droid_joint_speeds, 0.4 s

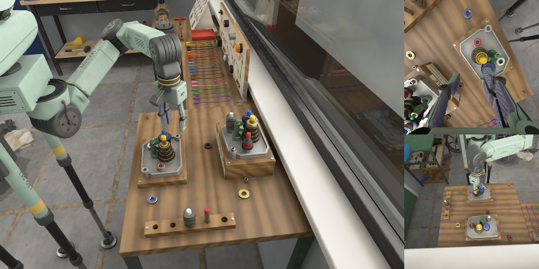R joints -57 113 68 117 59 98 60, 595 -59 188, -1 0 -100, -80 61 1, 49. Torso joints 618. Base. Camera 602 -745 708, 9 76 -65, 99 -15 -3

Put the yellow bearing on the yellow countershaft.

[0.63, -0.10, 0.35, -0.51, 0.29, -0.02, -0.06, 0.59, -0.002, 0.000, 0.000, 0.000]
